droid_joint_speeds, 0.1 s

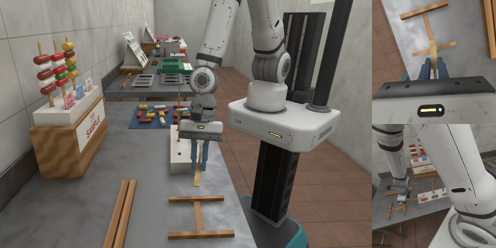R joints -4 28 132 61 12 -95, 499 70 90, 24 19 -95, 64 -77 1, 15. Torso joints 532. Base. Camera 908 454 451, -63 -67 -39, -73 68 1

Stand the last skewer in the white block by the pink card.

[0.17, -0.11, -0.04, -2.16, 0.19, 2.37, 1.00, 0.000, 0.000, 0.000, 0.00]
